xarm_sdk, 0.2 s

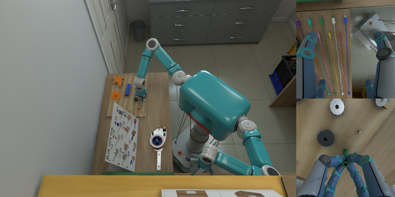R 249 -486 61, -1 1 -100, -55 84 1, 7, tips 0 -11 123, 11 0 123, 0 10 122, -10 0 123. L 390 234 305, 0 0 -100, 0 -100 0, 126, tips 0 73 123, 73 0 123, 0 -73 123, -73 0 123. Camera 773 310 1476, -33 -44 -83, -75 66 -5
right.set_servo_cartesian([249.0, -485.8, 60.5, 179.4, -0.1, -147.0])
right.set_gripper_position(50)
right.move_thumb(0.0, -10.7, 122.8)
right.move_index(10.8, 0.0, 122.8)
right.move_middle(0.0, 10.2, 122.4)
right.move_ring(-10.0, 0.0, 123.1)
left.set_servo_cartesian([390.2, 233.8, 304.6, 179.8, -0.1, 0.0])
left.set_gripper_position(850)
left.move_thumb(0.0, 72.7, 123.1)
left.move_index(72.8, 0.0, 123.1)
left.move_middle(0.0, -72.8, 123.1)
left.move_ring(-72.8, 0.0, 123.1)

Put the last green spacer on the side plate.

right.set_servo_cartesian([249.6, -485.8, 76.3, 179.4, -0.1, -147.0])
right.set_gripper_position(0)
right.move_thumb(0.0, 2.4, 114.7)
right.move_index(-8.1, 0.0, 111.0)
right.move_middle(0.0, -7.7, 111.5)
right.move_ring(10.1, 0.0, 110.2)
left.set_servo_cartesian([390.0, 233.8, 304.7, 179.8, -0.1, -0.1])
